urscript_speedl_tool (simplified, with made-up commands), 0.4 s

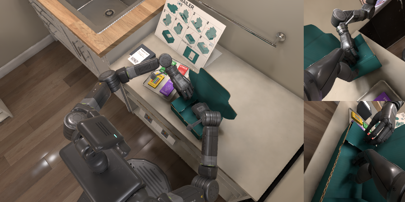R 151 1180 493, 14 99 2, -41 3 91, 37, tips 15 21 125, 21 72 125, 4 73 126, -13 73 121, -28 75 109. L 70 1131 595, 18 96 -21, -60 27 75, 21, tips 16 -34 121, 20 -67 124, 4 -72 124, -12 -71 121, -27 -73 109. Base. Camera 1979, -8 89 45, 100 9 0

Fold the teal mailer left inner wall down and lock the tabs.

right: speedl(in_tool([-0.001, 0.001, 0.001, 0.00, 0.00, 0.00]), a=5)
right: rq_move(140)
right: set_thumb([0.000, 0.000, 0.000])
right: set_index([0.000, 0.000, 0.000])
right: set_middle([0.000, 0.000, 0.000])
right: set_ring([0.000, 0.000, 0.000])
right: set_little([0.000, 0.000, 0.000])
left: speedl(in_tool([-0.001, -0.015, -0.015, 0.23, 0.01, -0.01]), a=5)
left: rq_move(255)
left: set_thumb([-0.005, 0.029, 0.018])
left: set_index([0.001, -0.003, 0.005])
left: set_middle([0.000, 0.009, 0.002])
left: set_ring([0.000, 0.003, 0.000])
left: set_little([0.000, 0.019, 0.000])
set_base([0.000, 0.000, 0.000])
